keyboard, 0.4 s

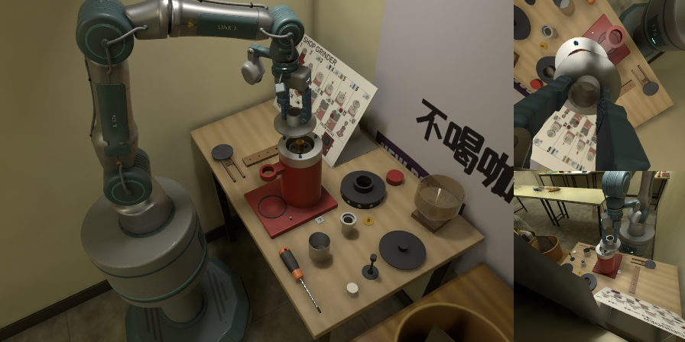R 17 670 836, -1 100 1, -86 -1 51, 43. Base. Camera 980, -7 73 68, 100 10 0

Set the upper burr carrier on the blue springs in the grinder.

> d8 f11 s21 e2 x10
